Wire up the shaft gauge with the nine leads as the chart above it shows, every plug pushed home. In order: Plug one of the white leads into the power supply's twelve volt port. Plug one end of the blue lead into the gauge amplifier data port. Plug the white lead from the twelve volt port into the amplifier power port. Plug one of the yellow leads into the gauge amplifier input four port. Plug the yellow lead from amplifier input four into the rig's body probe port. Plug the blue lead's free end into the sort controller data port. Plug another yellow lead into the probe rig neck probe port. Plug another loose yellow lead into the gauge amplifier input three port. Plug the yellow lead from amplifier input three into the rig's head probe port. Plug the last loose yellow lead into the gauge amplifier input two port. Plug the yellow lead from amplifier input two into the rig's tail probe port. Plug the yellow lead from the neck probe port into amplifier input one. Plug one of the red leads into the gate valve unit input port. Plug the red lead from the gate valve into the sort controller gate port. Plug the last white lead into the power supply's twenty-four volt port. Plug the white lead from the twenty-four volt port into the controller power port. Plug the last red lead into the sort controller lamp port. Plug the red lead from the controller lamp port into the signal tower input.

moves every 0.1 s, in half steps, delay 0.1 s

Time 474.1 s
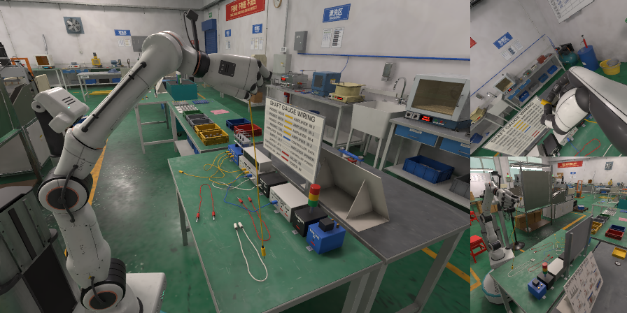C525 R517526440539537584590505457000t524551654i526578657m509564589r485561579l469559572e397581371

hold
hold
hold
hold
hold
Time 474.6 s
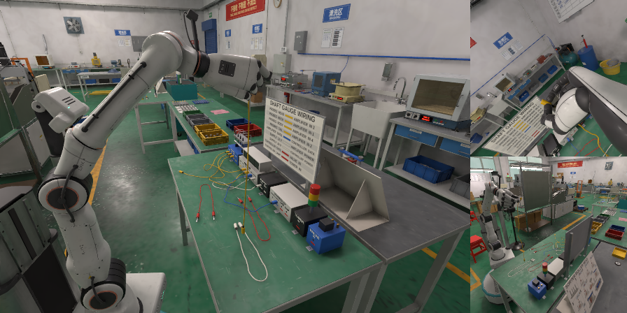C525 R517526440539537584590505457000t524551654i526578657m509564589r485561579l469559572e397581371

hold
hold
hold
hold
hold
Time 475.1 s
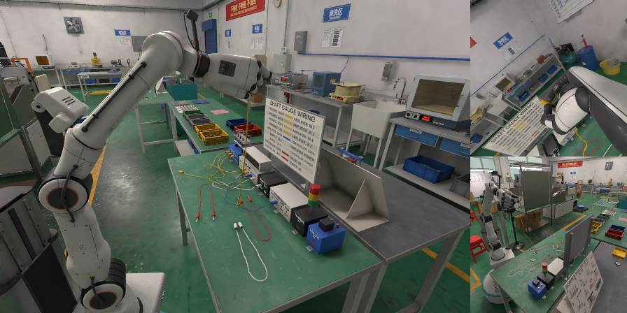C525 R517526440539537584590505457000t524551654i526578657m509564589r485561579l469559572e397581371

hold
hold
hold
hold
hold
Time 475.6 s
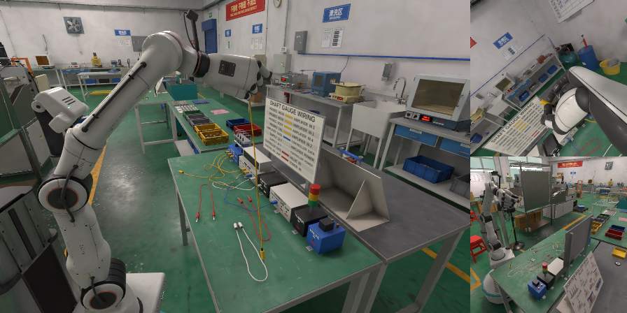C525 R517526440539537584590505457000t524551654i526578657m509564589r485561579l469559572e397581371

hold
hold
hold
hold
hold
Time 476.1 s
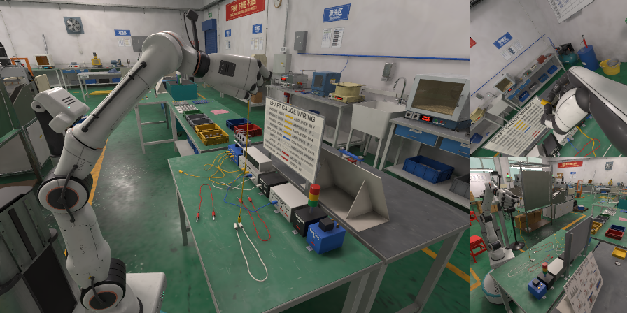C525 R517526440539537584590505457000t524551654i526578657m509564589r485561579l469559572e397581371

hold
hold
hold
hold
hold
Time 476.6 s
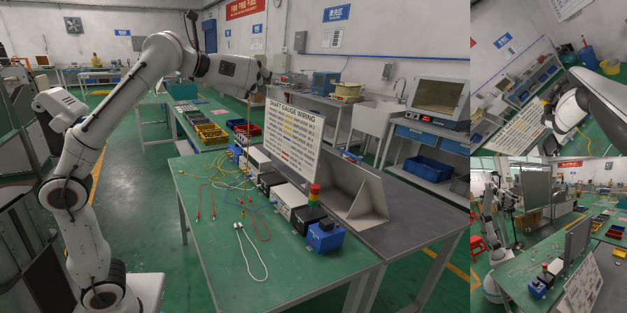C525 R517526440539537584590505457000t524551654i526578657m509564589r485561579l469559572e397581371

hold
hold
hold
hold
hold
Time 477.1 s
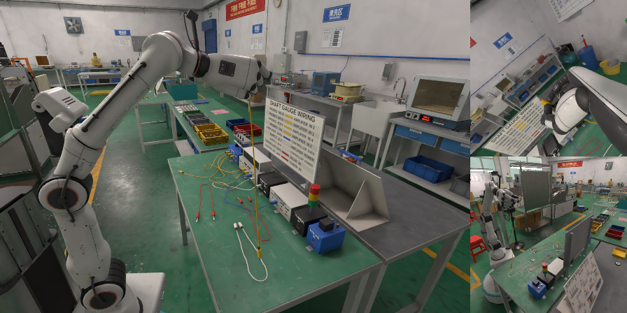C525 R517526440539537584590505457000t524551654i526578657m509564589r485561579l469559572e397581371

hold
hold
hold
hold
hold
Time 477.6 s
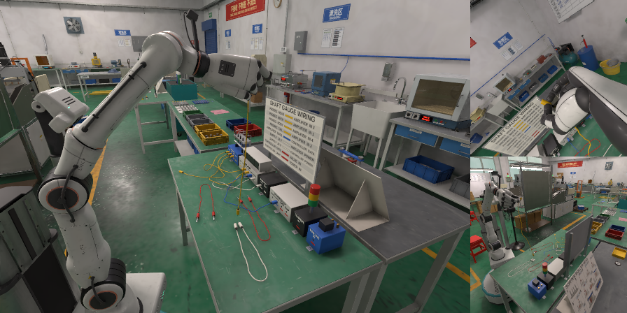C525 R517526440539537584590505457000t524551654i526578657m509564589r485561579l469559572e397581371

hold
hold
hold
B499502500
B497507500
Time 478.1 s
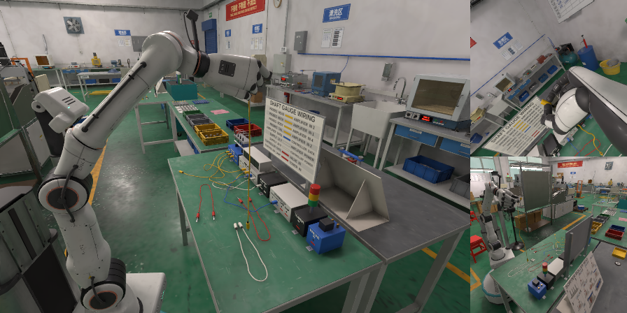C525 R517526440539537584590505457000t524551654i526578657m509564589r485561579l469559572e397581371

B495513500
B493520500
B491525500
B489530499
B488535499
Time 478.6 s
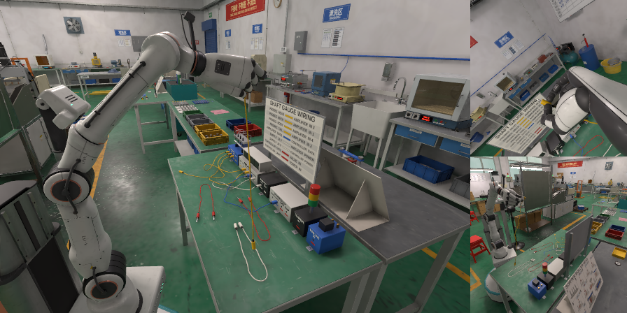C525 R513526451539537584590505457000t524551654i526578657m509564589r485561579l469559572e392581383

B486540499
B484544500
B482548500
B481553499
B479557499
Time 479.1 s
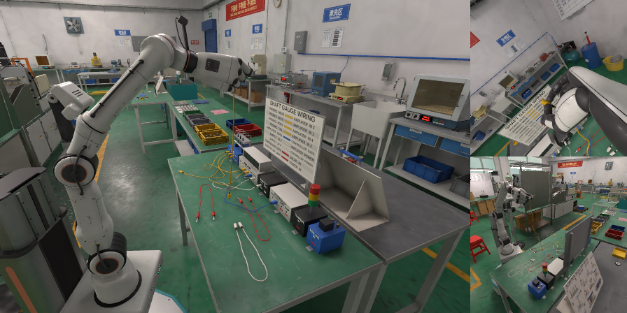C525 R503526475539537584590505457000t524551654i526578657m509564589r485561579l469559572e382581407

B478559499
B478562499
B477565499
B476566500
B475566500
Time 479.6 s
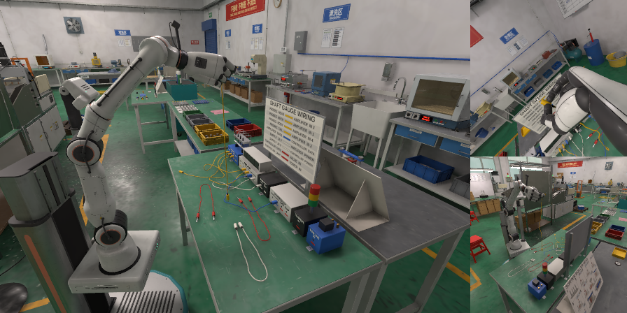C525 R489526509539537584590505456000t524551654i526578657m509564589r485561579l469559572e368581441

B475568499
B475569499
B475568499
B475568499
B476566499
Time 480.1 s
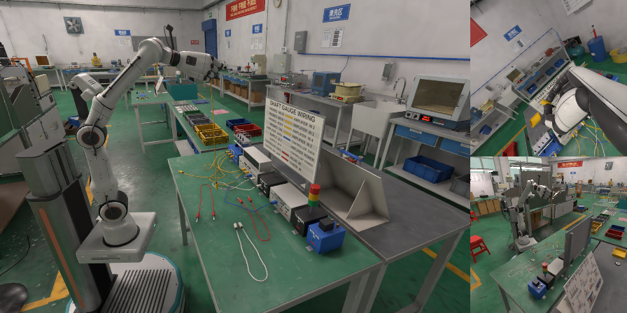C525 R476526542539537584590505456000t524551654i526578657m509564589r485561579l469559572e356581471

B477566499
B477564499
B478562500
B479557500
B480555499
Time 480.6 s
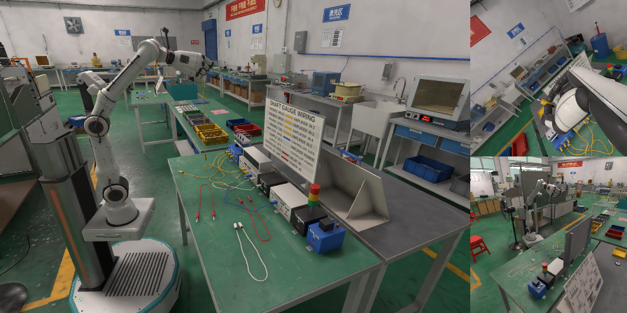C525 R461526579540537584590505456000t524551654i526578657m509564589r485561579l469559572e340581512

B481551499
B483547499
B485542500
B487538500
B488533499
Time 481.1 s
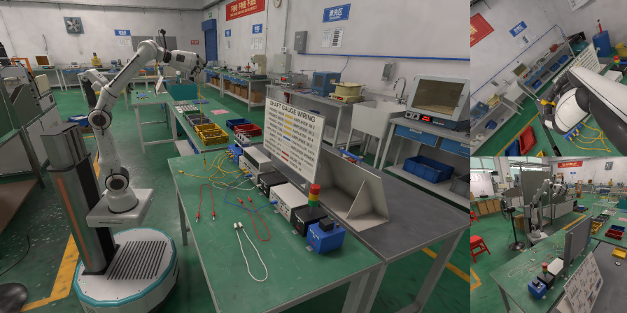C525 R452526603540537584589505455000t524551654i526578657m509564589r485561579l469559572e331581536

B490527499
R500498496 B492521500
B494516500
B496511500
hold
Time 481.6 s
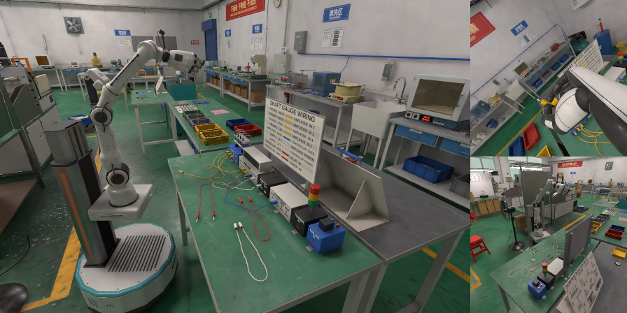C525 R448526614540537584589505455000t524551654i526578657m509564589r485561579l469559572e326581547

hold
hold
hold
hold
hold
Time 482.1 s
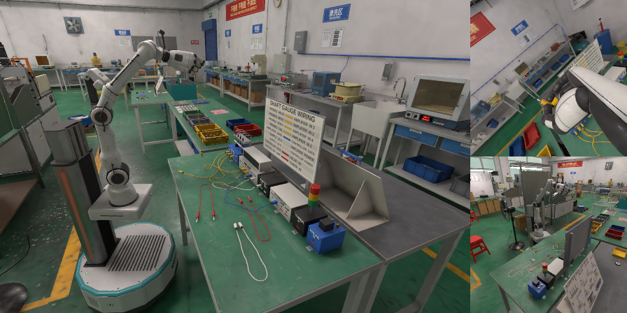C525 R448526614540537584589505455000t524551654i526578657m509564589r485561579l469559572e326581547

hold
hold
hold
hold
hold
